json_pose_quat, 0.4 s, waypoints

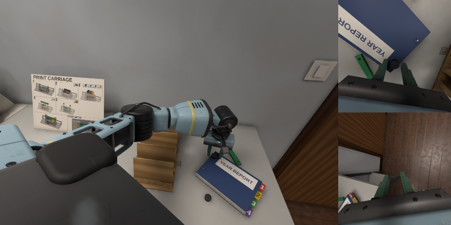R 415 -313 96, 49 -7 -87, -62 -73 -29, 30. L 573 169 51, -1 -2 -100, -38 92 -1, 37. Base. Head 40 38. Camera 122 55 620, 60 50 -62, 64 -77 0
{"right": {"position": [0.415, -0.313, 0.096], "rotation": [0.060, -0.897, 0.362, -0.248], "gripper": 0.030}, "left": {"position": [0.573, 0.169, 0.051], "rotation": [0.006, 0.194, -0.981, 0.008], "gripper": 0.037}, "base": [0.000, 0.000, 0.000], "head": [0.694, 0.670]}

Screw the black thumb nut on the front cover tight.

{"right": {"rotation": [0.062, -0.897, 0.359, -0.250]}, "left": {"position": [0.572, 0.170, 0.051], "rotation": [0.006, 0.597, -0.802, 0.001]}, "head": [0.689, 0.670]}
